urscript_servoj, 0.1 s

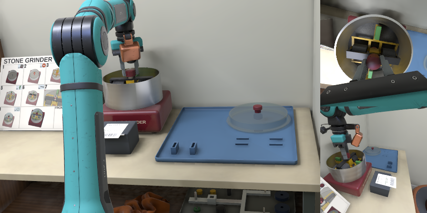R joints 15 18 77 0 85 164, 813 -205 963, 0 0 -100, 1 -100 0, 37. Camera -727 -94 1369, 93 -13 -34, -17 -98 -11
servoj([0.2671, 0.3095, 1.3459, 0.0022, 1.4770, 2.8645])
rq_move(170)

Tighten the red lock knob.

rq_move(193)
